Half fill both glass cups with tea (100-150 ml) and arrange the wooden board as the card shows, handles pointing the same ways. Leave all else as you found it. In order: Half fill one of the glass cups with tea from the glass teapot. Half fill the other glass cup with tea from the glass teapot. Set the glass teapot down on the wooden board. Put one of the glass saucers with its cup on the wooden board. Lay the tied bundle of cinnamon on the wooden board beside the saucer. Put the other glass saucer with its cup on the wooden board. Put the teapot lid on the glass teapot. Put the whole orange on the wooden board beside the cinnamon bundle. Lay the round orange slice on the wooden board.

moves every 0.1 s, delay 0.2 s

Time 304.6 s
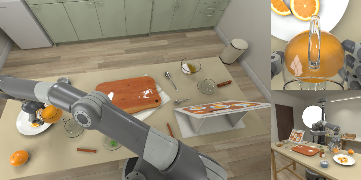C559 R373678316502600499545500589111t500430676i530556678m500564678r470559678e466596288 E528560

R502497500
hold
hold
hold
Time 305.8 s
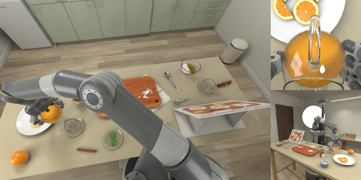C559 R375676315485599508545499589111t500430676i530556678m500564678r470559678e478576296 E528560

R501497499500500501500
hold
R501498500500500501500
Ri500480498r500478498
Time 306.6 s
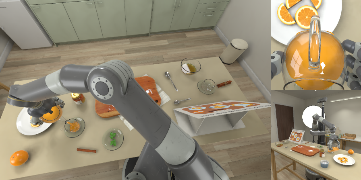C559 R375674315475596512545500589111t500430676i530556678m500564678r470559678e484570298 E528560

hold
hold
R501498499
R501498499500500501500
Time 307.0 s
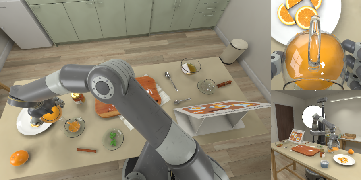C559 R376674315474596513545500589111t500430676i530555678m500564678r470559678e485569298 E528560

R501497499
hold
hold
R501498499501500500500
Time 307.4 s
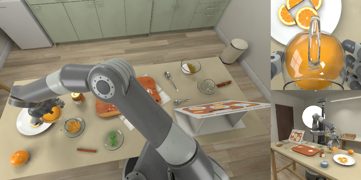C559 R376673315473595513545500589111t500430676i530555678m500564678r470559678e485569298 E528560

R501498499501500501500
R501497499
hold
hold
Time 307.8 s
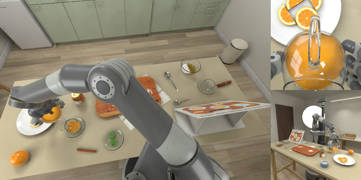C559 R376673315472595514545500589111t500430676i530555678m500564678r470559678e485568298 E528560

hold
R501498499500500501500
hold
R502497500
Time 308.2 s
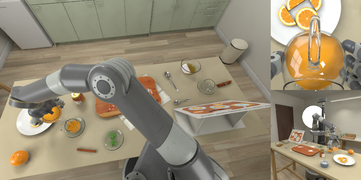C559 R376673315472595514545500589111t500430676i530555678m500564678r470559678e485568298 E528560

hold
R501497500501500501500
hold
R501498499
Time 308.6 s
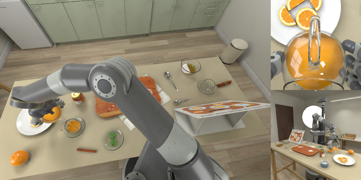C559 R376673315471595514545500589111t500430676i530555678m500564678r470559678e486567298 E528560

R501498499
R501498499500500501500
hold
hold
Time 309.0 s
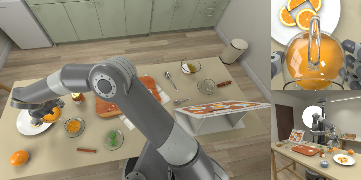C559 R376673315470594515545500589111t500430676i530555678m500564678r470559678e486567298 E528560

R501497500
R501497500501500501500
hold
R502498499
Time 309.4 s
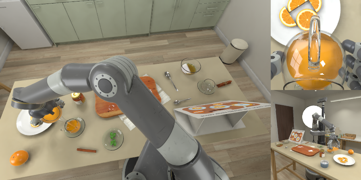C559 R376673315469594515545500589111t500430676i530555678m500564678r470559678e487566298 E528560

R499500501498500496500
R496505503494500489500
R494508502492500485500
R495508501492500485500
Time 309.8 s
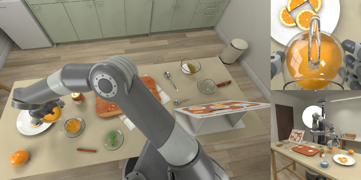C559 R376673315471594515545500589111t500430676i530555678m500564678r470559678e486567298 E528560

R498505499494500489500
R500501499
R501498500500500498500
R501498500
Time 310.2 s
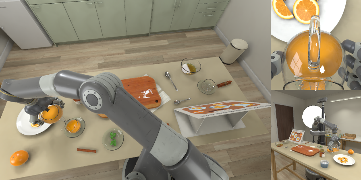C559 R375677316491599504545500589111t500430676i530555678m500564678r470559678e475582295 E528560

hold
hold
hold
hold
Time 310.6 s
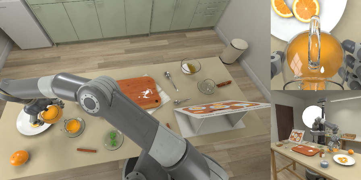C559 R375677315493600504545500589111t500430676i530555678m500564678r470559678e474583294 E528560

hold
hold
hold
hold
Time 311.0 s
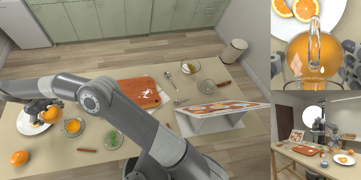C559 R374677315493600504545500589111t500430676i530555678m500564678r470559678e474583294 E528560

hold
R505491500
R512484500500499500500
R524480501500498501500
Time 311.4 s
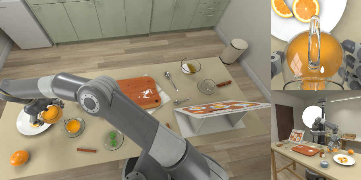C559 R374677315493600504545500589111t500430676i530555678m500564678r470559678e474583294 E528560

R536482502500498500500
R547485503499497500500e539464516
R554489503499496499500e544465516
R557492504499497499500
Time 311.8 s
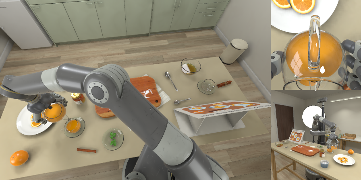C559 R384670316492600505543499590111t500430676i530555678m500564678r470559678e483571298 E528560

R556494504499497499500
R556496505499496499500
R556496506499496499500
R557497507499497499500
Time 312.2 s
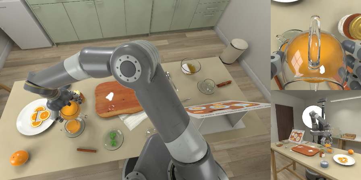C559 R408667318491600504538500593111t500430676i530555678m500564678r470559678e503556303 E528560

R556498507500497499500e540481500
R556499508500496499500e540484499
R556499509499496499500
R556498510499497499500
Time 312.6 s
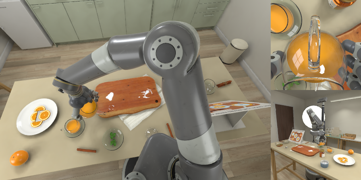C559 R433667321491600504533499594111t500430676i530555678m500564678r470559678e521545303 E528560

R555498510499497499500
R555499511499496499500
R555499511499496499500
R555499512500497499500
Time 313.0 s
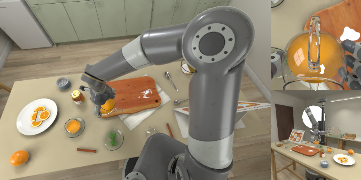C559 R457667326491600503527500596111t500430676i530555678m500564678r470559678e538538299 E528560

R555499512500497499500e533494489
R555498513499497499500
R554498514499496499500
R554499515500496499500
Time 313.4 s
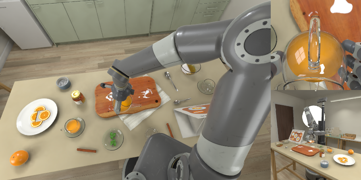C559 R482667331491600502522499598111t500430676i530555678m500564678r470559678e554533294 E528560

R554499515500497499500
R553499516499497499500
R553499516499497499500
R553499517500497499500e527505491
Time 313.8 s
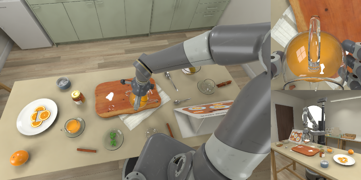C559 R506667338491600502516500599111t500430676i530555678m500564678r470559678e568532288 E528560

R554499517500497499500
R554498518500496499500
R552498519500496499500
R551499520500497499500
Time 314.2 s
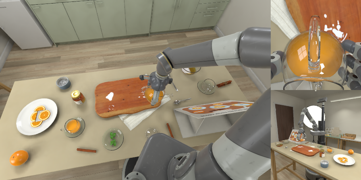C559 R530667346491600501511500599111t500430676i530555678m500564678r470559678e580534284 E528560

R552500520500497499500
R552499520500497499500e524512499
R552500520500497499500
R551501522500497499500
